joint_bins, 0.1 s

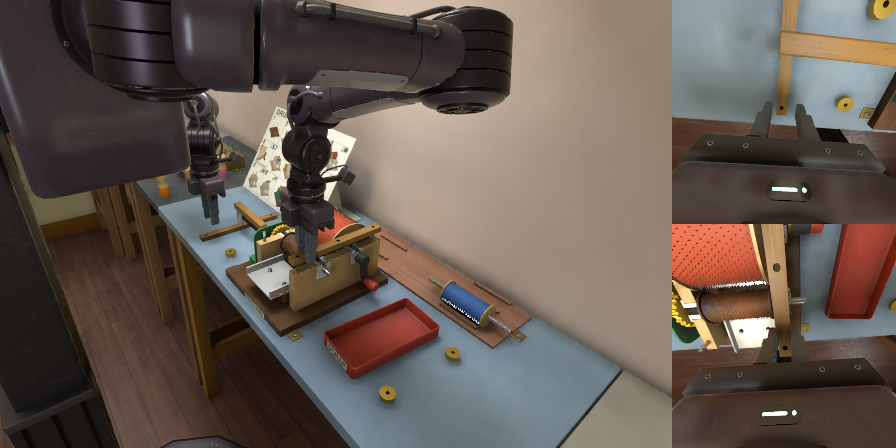R joints 86 26 -112 116 -70 -14 -1, 335 -69 1005, -1 0 -100, 0 -100 0, 17. L joints 76 73 -121 117 -50 -22 -54, 300 315 923, 0 0 -100, -1 -100 0, 32. Torso joints 914. Base. Camera -41 -611 1444, 55 67 -49, 78 -62 4

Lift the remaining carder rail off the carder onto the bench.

131 132 129 132 126 130 128 19 134 137 134 135 120 135 135 140 128 128 128 128
